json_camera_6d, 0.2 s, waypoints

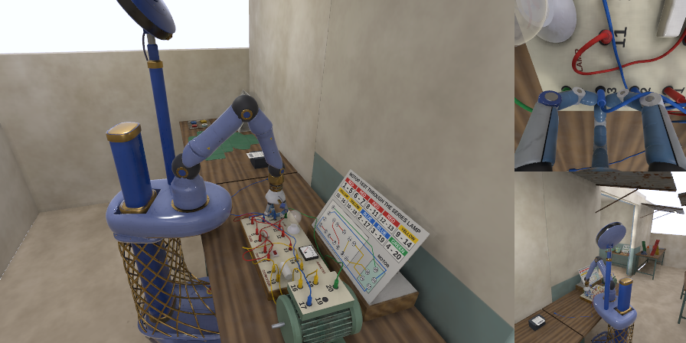R 82 208 1373, -1 88 47, -97 -12 20, 7, tips 0 -13 133, 9 10 133, -6 4 130. Base. Camera 909, 1 -88 -48
{"arm": {"position": [0.082, 0.208, 1.373], "rotation": [-0.228, 0.460, -0.858, -0.974, -0.116, 0.196], "gripper": 0.007, "thumb": [0.000, -0.013, 0.133], "index": [0.009, 0.010, 0.133], "middle": [-0.006, 0.004, 0.130]}, "base": [0.000, 0.000, 0.000]}

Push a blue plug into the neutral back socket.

{"arm": {"position": [0.082, 0.207, 1.373], "rotation": [-0.227, 0.461, -0.858, -0.974, -0.116, 0.196], "gripper": 0.006, "thumb": [0.000, -0.013, 0.131], "index": [0.009, 0.007, 0.131], "middle": [-0.010, 0.006, 0.131]}, "base": [0.000, 0.000, 0.000]}
